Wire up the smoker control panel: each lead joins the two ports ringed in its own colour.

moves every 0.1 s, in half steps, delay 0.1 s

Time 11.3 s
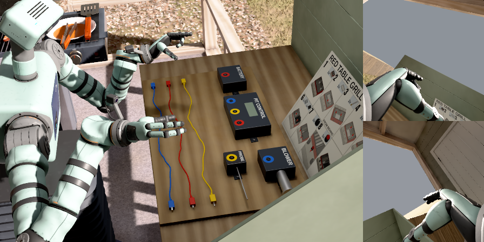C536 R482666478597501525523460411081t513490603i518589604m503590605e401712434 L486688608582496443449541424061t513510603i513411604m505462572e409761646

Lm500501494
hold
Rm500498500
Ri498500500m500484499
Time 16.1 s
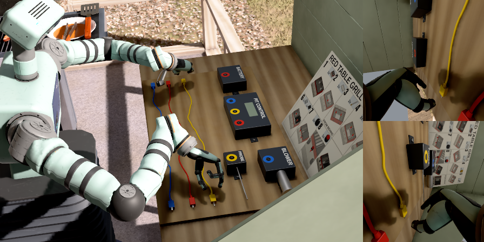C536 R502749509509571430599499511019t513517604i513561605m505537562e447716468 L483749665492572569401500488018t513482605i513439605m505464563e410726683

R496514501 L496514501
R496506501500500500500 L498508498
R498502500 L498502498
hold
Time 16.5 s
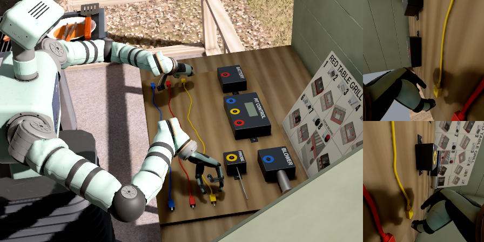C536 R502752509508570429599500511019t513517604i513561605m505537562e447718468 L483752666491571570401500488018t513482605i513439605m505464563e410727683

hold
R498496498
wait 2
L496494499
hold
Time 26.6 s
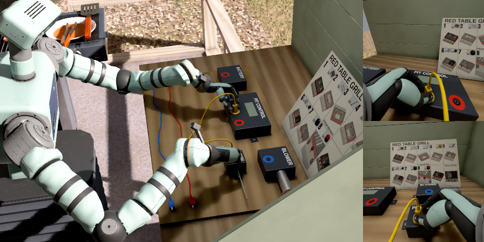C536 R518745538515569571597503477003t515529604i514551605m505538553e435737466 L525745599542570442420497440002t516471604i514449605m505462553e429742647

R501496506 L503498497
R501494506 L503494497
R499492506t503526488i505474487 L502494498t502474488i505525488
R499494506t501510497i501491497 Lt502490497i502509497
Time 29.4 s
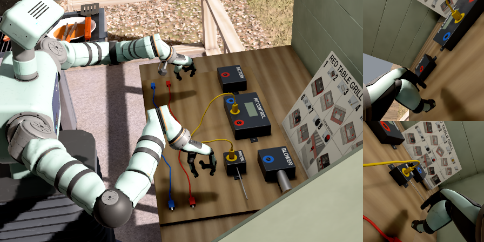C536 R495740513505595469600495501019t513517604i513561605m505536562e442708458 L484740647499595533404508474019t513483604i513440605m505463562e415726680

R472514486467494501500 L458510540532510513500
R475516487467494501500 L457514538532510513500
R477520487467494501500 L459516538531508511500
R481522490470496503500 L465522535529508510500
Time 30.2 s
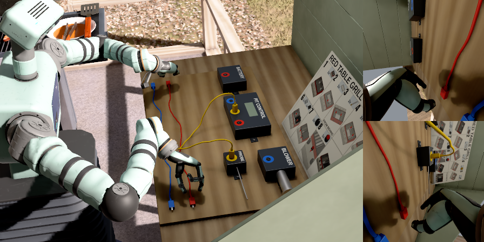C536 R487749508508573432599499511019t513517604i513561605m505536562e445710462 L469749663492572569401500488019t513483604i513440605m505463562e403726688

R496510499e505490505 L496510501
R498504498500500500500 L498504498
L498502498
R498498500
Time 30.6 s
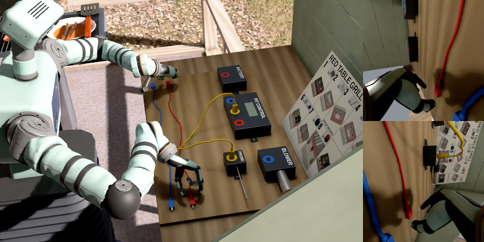C536 R487751507508571430599500511019t513517604i513561605m505536562e446709463 L468751663492571570401500488019t513483604i513440605m505463562e402726688

hold
hold
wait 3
R498498498 L499496496
hold
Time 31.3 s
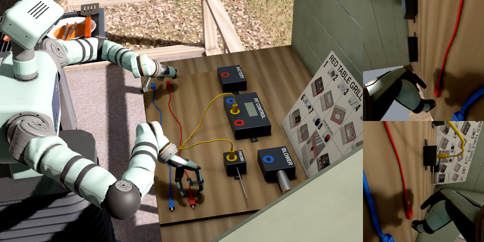C536 R487752507508571430599500511019t513517604i513561605m505536562e446709463 L468752663492571570401500488019t513483604i513440605m505463562e403727688

L498498498
hold
hold
R496508499498500500500 L498508500500500502500
R496520499t500502500i500499500 L498520500t500498500i499501500
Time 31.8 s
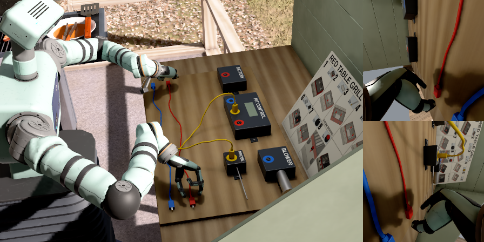C536 R487753507508571430599500511019t513517604i513561605m505536562e446709463 L468753663492571570401500488019t513483604i513440605m505463562e402727688

R498524500t500504500i500496500 L498522498502500500500t500497500i500503500
R498520500t500502500i500498500 L498518498t500499500i500501500
R496512501t500504500i500495500 L498512500t500496500i500504500
R496506501t500504500i500496500 L498506500i500504500
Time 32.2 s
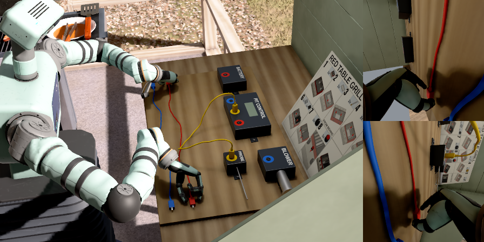C536 R487757507508571430599500511014t513520604i513558605m506536562e445713463 L468757663492570570401500488015t513480604i513442605m505463562e402729687

Rt500504500i500495500 L498502498t500496500
R498498498t500504500i500495500 Lt500497500i500504500
R498498498500502500500t500504500i500495500 Lt500497500i500504500
Rt500504500i500495500 Lt500497500i500505500
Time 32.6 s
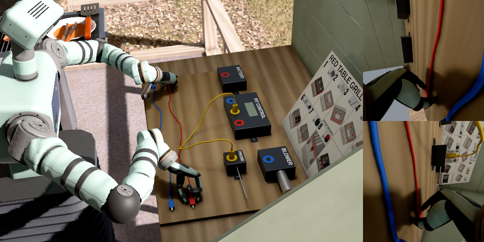C536 R486758507507571430599500511007t513525604i513552606m506536562e445713463 L468758663492570570401500488009t512476604i513446605m505463562e402729687

R498496500500500500500t500501500i500497500 Lt500496500i500505500
Rt501504499i501495498 Li500505500
Rt501508498i502492497m500500498 Lt500498500
Rt501505498i501495498m500500497 Lt501497499i501505498
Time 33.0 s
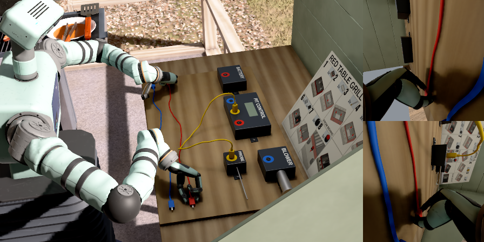C536 R487758507507571430599500511005t513526605i513550605m506536562e445713463 L469758663492570570401500488006t512474604i513448606m505463562e402729687

R498494500i500497499 L496496501498500500500t501493498i502509497m500500498
R500482500506502499500i500496499m500500497 L498486500494498499500t501489496i502513495m500500497
R502464500512502497500t500505499 L500474502489496496500t501490497i502510497
R509446502518504498500m500500497 L504464501484496491500t501495498i501506498m500500497
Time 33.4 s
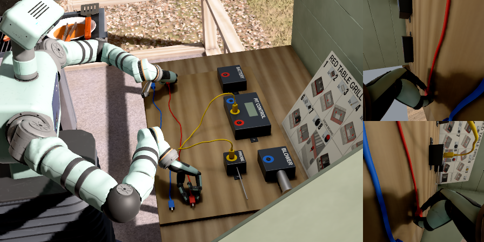C536 R487754507507574433600499510005t513526604i513551605m506537558e445711462 L469756663491574567401500487004t513474604i513450605m505463560e401728688

R515432505526506496500 L510458500477494489500t500496499i500504499
R527422510532508495500 L519456502471492488500m500500497
R535418519534510494500 L527456502468490487500
R541420526536510494500 L535458500466490487500m500500498
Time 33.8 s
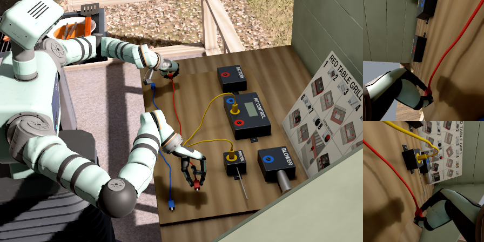C536 R493739511506587451600494503005t513526604i513551605m506537556e445702460 L473747663495587549402506480005t513474604i513449605m505463557e401724689

R544428531536510494500 L539464501466490487500
R546434539536508494500 L541468501466490487500
R545440547536508494500t501506498i501494498m500501499 L541470501468492485500t501495499i501505498
R545448553538510494500t501507498i501493497m500501498 L541474499468492485500
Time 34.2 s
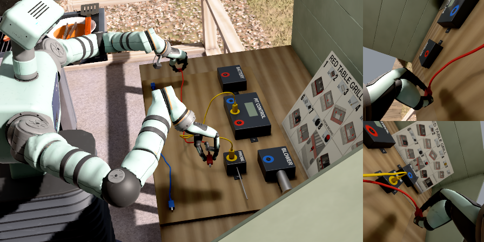C536 R504725520507597476599491493005t513526604i513551605m506537556e448698464 L483741662502597525405509471005t513474604i513450605m506463556e404722689

R544456560537510492500t501508498i501491497 L543476501468490485500t501493498i501506498m500500499
R544466566535508492500t501510497m500500498 L545476500466490485500t500495499i500504499
R541476571536508494500t501511497i502490497 L545478500466490487500t501494499i501505499
R537486574538510494500t501512497 L545480500468492485500t501493498i501507498
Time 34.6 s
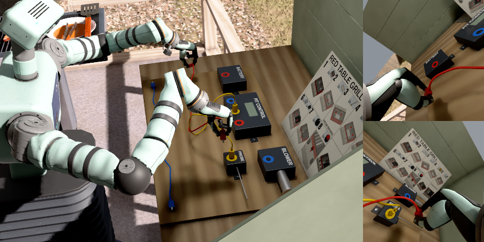C536 R514717536510599503598491484005t512526604i513550605m506537554e454699474 L494736662510599500408510461005t513474604i513449605m506463555e407724686

R534494576537510492500i502489496e520532553 L545482500468492485500t501491497i501509497m500499499
R530504577537508492500 L543484499468490485500t501490497i501510497m500499498
R528512578537508492500 L545484498468490485500t501490497i502511496
R524524579535510492500 L547486498468490485500t501489497
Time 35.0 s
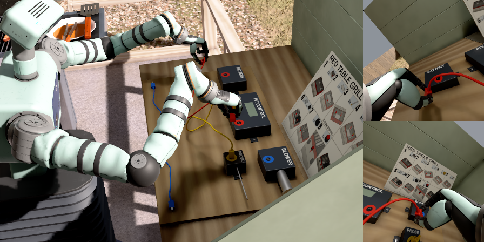C536 R521717552515595527597492475005t512527604i514550605m506537553e457703483 L504733661521596479412509453005t513474604i513450605m506462554e410726684

R519532578536510494500 L547490498468490487500
R515540575538510494500 L547494500466490487500
R511548569537508492500 L545500498468490485500
R507552560533508493500 L538508498470490486500
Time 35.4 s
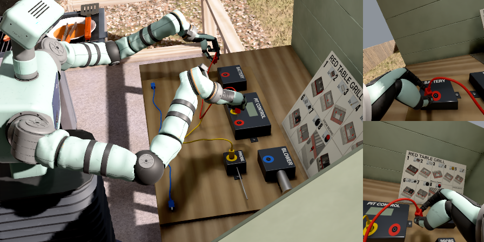C536 R527726572522582553594496466005t512527604i514550605m506537553e458715495 L517732661534583455417503444005t513474604i513450605m506462553e415729678

R503552549530508495500 L530518497475492487500
R500546535521506495500 L518522498479494490500
R497538521514504497500t502509497i501491497 L508522498486496493500
R496526511t502506498i500495498 L502516498493496495500t501492498i501507498
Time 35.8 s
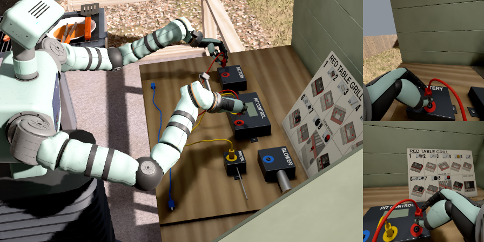C536 R528736580527572564592500461005t512526604i513550605m506537553e456724500 L522737660541572444420500440005t513474604i513450605m506462553e416734674

R497514503t502505499i500496499 L498508498t501496499i500504499
R498504498m500500501 L497504497m500500501
R498500498t501505499 Lm500501502
R498500498502500500500m500500502 L498498498t501495499
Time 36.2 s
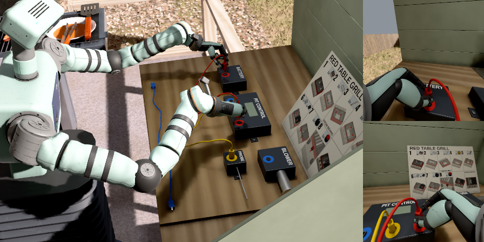C536 R528738581527571565592500461005t513526604i513551605m506537554e455726500 L522739660542571444420500439006t513474604i513449605m506462554e415735674

hold
hold
R499496496
hold
hold
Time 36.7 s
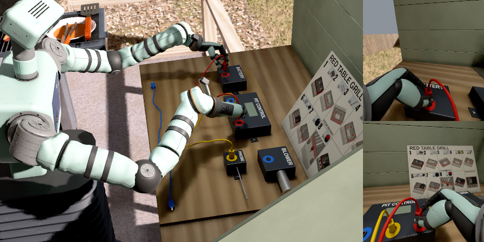C536 R528739581527571565592500461005t513526604i513551605m506537555e455726500 L522739660542571444420500439005t513474604i513449605m506463555e415735674

R497496497 L497496497
hold
R497496497
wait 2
R498500498503500497500 L501498494498500498500
R498504498505500497500 L502500491495500497500
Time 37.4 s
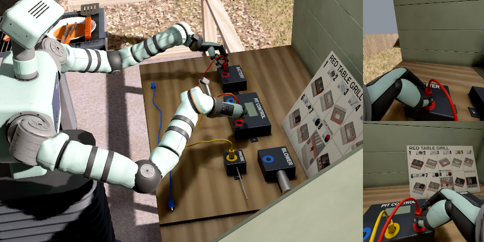C536 R528739581528570566592500461005t513526604i513551605m506537555e455726500 L522739660543570443420499439005t513474604i513449605m506463555e415736674

L501502494
R498500498 L500500498500500498500
R498504498 L498500498
R498508498 L498502498
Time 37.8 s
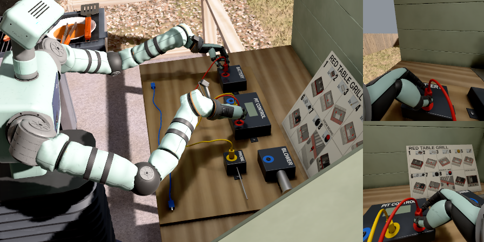C536 R528740581528569567592500461005t513526604i513551605m506537555e455727499 L523740659544569442420500439005t513474604i513449605m506463555e415737673

R498508498 L498504498
R498508498 L497506497
R497506497e502498498 L497506497
R497506497 L498504498
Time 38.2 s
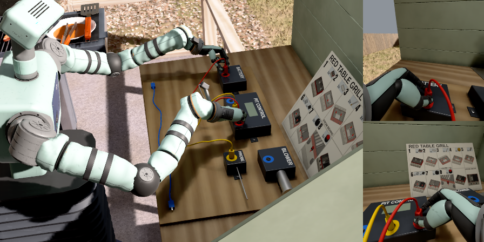C536 R528742581528569567592500461005t514526604i513551605m506537555e454728499 L523742659544569442420500440005t513474604i513449605m506463555e414738673

R500506498t499505498i501494498 L500504498
Rt499506498i501493498 Lt500494498i501505498
Rt499507498i502492498m500500499 L500502498t500492498i501507498
Rt499509497i501491497m500500498 Lt500491498i501508498m500499499
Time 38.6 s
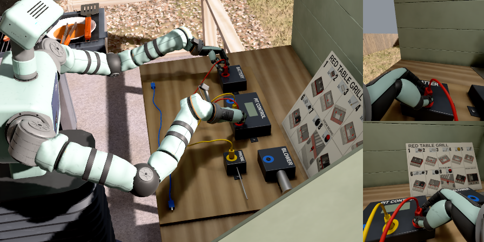C536 R528743581529569567592500461005t514526604i513550605m506537555e454728499 L523743659544569442420500440005t514474604i513450605m506463555e414738673

Rt499510497i501490497 Lt500490497i501509497
Rt499511497i501489496 Lt500490497i502511497m500499498
Lt500489497i502511496
R498502500502500500500t500515495i503485494 Lt500486495i502515494
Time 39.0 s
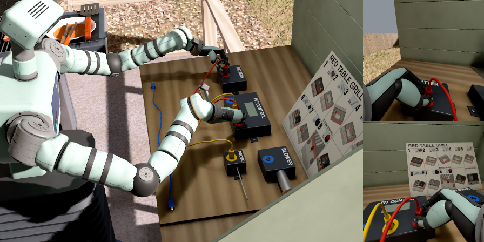C536 R528743581529569567592500461005t514526604i513550605m506537553e454728499 L523743659544569442420500440005t514473604i514450605m506462553e414738673

R498504500t501525489i505476488 L498502498498500500500t502475489i505525488m500501501
R498506500502500500500t503533483i507469481 L498506498498500498500t504467482i507531481
R498512500502500500500i506468481 L500512498i507532481
R498518502502500500500 L499516496498500500500t503467482i507533480m500499499
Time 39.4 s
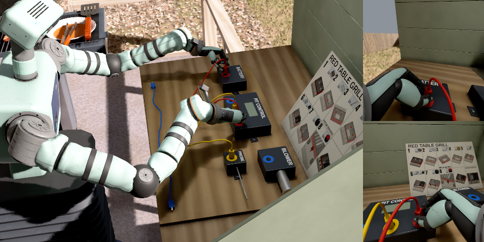C536 R528744581529567568592500461003t514528604i513550605m506537553e454729499 L523743659545567441420500439002t514472604i513450605m506463554e414739672

R501522504t502532483 L499520496
R503524503 L503524497t502468483
R503524503 L504524499
R503526505 L504524499
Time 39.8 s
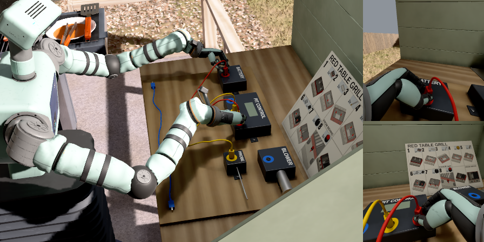C536 R528745581530566569592499461003t516529603i514550605m506537553e453730499 L522744659545566441420500439003t515471604i514450605m506462553e414739672

L505526497
R503518505t502531483i506467480m500501499
R503518505 L503518497500502502500
hold
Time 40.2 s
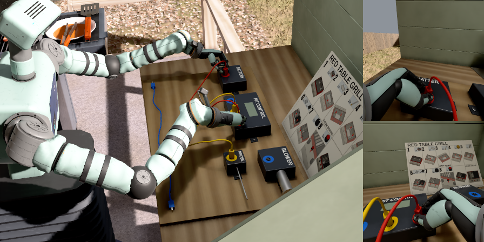C536 R528746581530566569592499461003t516529603i514550605m506538553e453731499 L522745659545566440420500440003t515471604i514450605m506462553e414740672

R503518505
hold
R503516505
R503508505 L503506495
R503498505 L503496495
R503494505 L503492495
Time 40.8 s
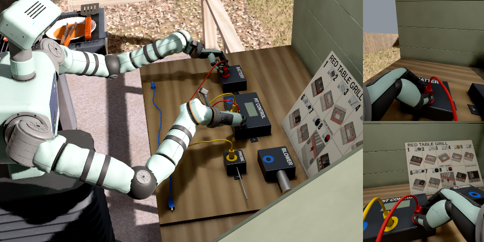C536 R528746581530566569592499461003t516528603i514550605m506538552e453730499 L523745659545567441420500440003t514471604i514450605m506462553e414739672

R501494504t502525489i505474487 L503492495t503475488i505526486
Rt501509497i501491497 Lt502491497i502510497
R500498502t502500500i501501500 L502496498t501500500i500499500
Rt502500500i501502500 Lt501500500i500498500
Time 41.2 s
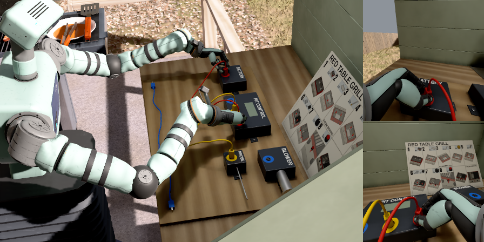C536 R528745581529567568592500461004t514527604i513550605m506538552e453730499 L523744659544567441420499440004t513473604i513450605m506462553e414739672

R498498500t502500500i501502500 L498496498t501500500i500498500
R491484486t501499499i500502500 L485486507t501500499i500497500
R481466469t500496500i499506500m500499502 L469474517504500501500t501504499i500495500m500500501
R471450455490498500500t498492500i499508500m500499505e503476458 L459470517515504505500t500509500i500492500m500501504
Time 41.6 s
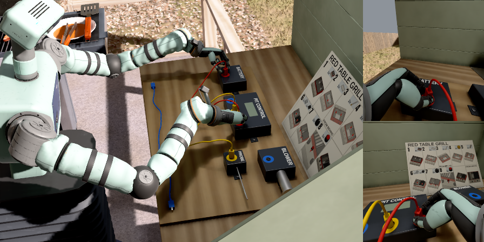C536 R527743580529567568592500461009t515524604i514553605m506538552e453730496 L521743661544567441420500440008t514475604i513447605m506462553e412738675

R465442446480494502500m500498506e508458455 L452474513525506509500t500507501m500500505
R463442445470492505500t498496500m500499506 L451480509529508512500t499504501m500500505
R461444447464492506500m499500505 L452484505532510513500i499498500m500500505
R461448447462492506500t499500501 L451488503532510513500
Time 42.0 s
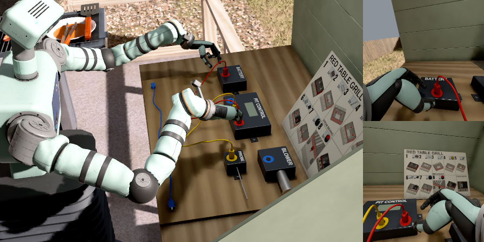C536 R520731568525578557594495465018t513518604i513560605m506536559e455720486 L511738664537581453417505444019t513483604i513440605m506462558e407733682

R459452446462490506500 L451490501532508513500m500501503
R457456444462490506500m500500501 L450492497532508515500
R456458442464492506500 L450494495532510515500
R454464441462492506500 L449496493532510513500
